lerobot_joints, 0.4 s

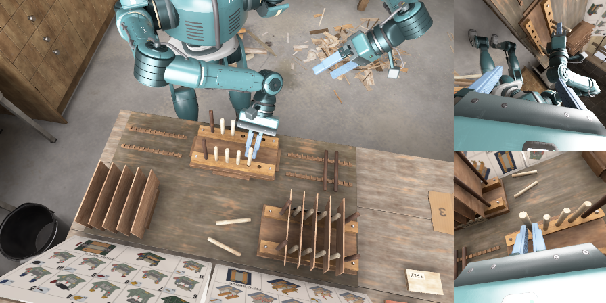R joints 108 0 -113 90 -108 92 -54, 517 -16 121, 57 -40 -72, -58 -81 -1, 11. L joints 111 62 -92 91 -38 92 -135, 425 227 283, -18 -66 -73, 20 -75 63, 110. Torso joints 364. Base. Camera 841 -198 874, -42 14 -90, 32 95 0
{"right_j1.pos": 108.3, "right_j2.pos": -0.5, "right_j3.pos": -113.5, "right_j4.pos": 90.4, "right_j5.pos": -108.1, "right_j6.pos": 91.8, "right_j7.pos": -53.7, "right_grip.pos": 10, "left_j1.pos": 110.7, "left_j2.pos": 61.5, "left_j3.pos": -91.8, "left_j4.pos": 90.6, "left_j5.pos": -38.4, "left_j6.pos": 92.0, "left_j7.pos": -135.2, "left_grip.pos": 100, "t1.pos": 364.0, "forward.pos": 0.0, "left.pos": 0.0, "turn_left.pos": 0.0}

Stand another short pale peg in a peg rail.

{"right_j1.pos": 107.8, "right_j2.pos": -0.9, "right_j3.pos": -114.2, "right_j4.pos": 90.7, "right_j5.pos": -109.1, "right_j6.pos": 91.6, "right_j7.pos": -52.7, "right_grip.pos": 0, "left_j1.pos": 110.7, "left_j2.pos": 61.5, "left_j3.pos": -91.8, "left_j4.pos": 90.6, "left_j5.pos": -38.4, "left_j6.pos": 92.0, "left_j7.pos": -135.2, "left_grip.pos": 100, "t1.pos": 364.0, "forward.pos": 0.0, "left.pos": 0.1, "turn_left.pos": 0.0}
